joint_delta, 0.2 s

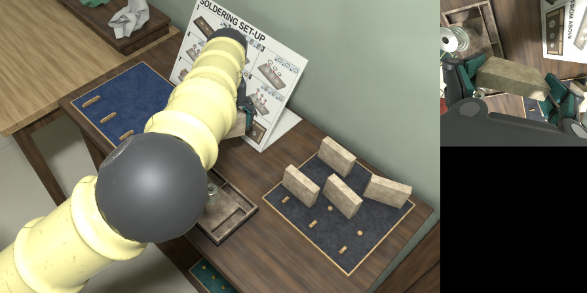R joints 147 33 25 99 -45 -65 -22, 747 -299 196, 0 0 -100, 78 -62 0, 100. Torso joints 504. Camera 199 -687 977, 49 36 -79, 60 -80 0

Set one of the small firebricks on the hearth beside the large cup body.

R502498518525493504458489
